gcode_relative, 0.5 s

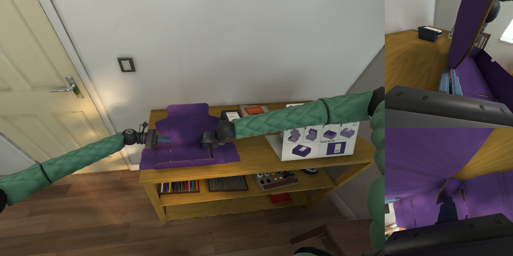R 667 -145 845, 40 34 -85, -1 -93 -37, 0. L 717 52 856, -3 -98 -21, -100 2 1, 3. Camera 146 -9 1463, 73 -9 -68, -12 -99 0

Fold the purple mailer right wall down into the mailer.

T1 G91 G1 X-15.3 Y-94.1 Z18.7 A14.4 B0.8 C0.8 S0.0
T2 G91 G1 X-0.3 Y0.0 Z0.2 A0.0 B0.0 C0.1 S3.3
